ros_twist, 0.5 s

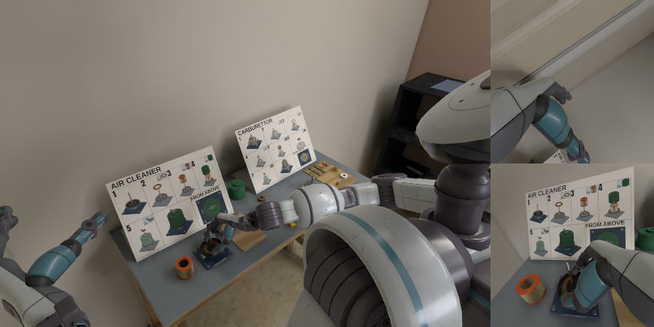R 555 316 52, -12 65 -75, 98 19 0, 28, tips 26 25 152, 23 92 154, 8 54 91. L 273 624 563, 95 -31 6, -30 -95 -11, 119, tips 21 14 152, 30 -130 154, 6 -130 154. Base. Camera -160 453 914, 76 -29 -58, -36 -93 -1

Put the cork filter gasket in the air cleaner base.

right_twist: {linear: {x: 0.003, y: -0.017, z: 0.052}, angular: {x: 0.00, y: 0.00, z: 0.00}}
right_gripper: {position: 0.046}
right_thumb: {thumb_x: 0.000, thumb_y: -0.003, thumb_z: 0.000}
right_index: {index_x: -0.002, index_y: 0.002, index_z: 0.001}
right_middle: {middle_x: 0.000, middle_y: 0.000, middle_z: 0.001}
left_twist: {linear: {x: 0.000, y: 0.000, z: 0.000}, angular: {x: 0.00, y: 0.00, z: 0.00}}
left_gripper: {position: 0.119}
left_thumb: {thumb_x: 0.000, thumb_y: 0.000, thumb_z: 0.000}
left_index: {index_x: 0.000, index_y: 0.000, index_z: 0.000}
left_middle: {middle_x: 0.000, middle_y: 0.000, middle_z: 0.000}
cmd_vel: {linear: {x: 0.000, y: 0.001}, angular: {z: 0.001}}
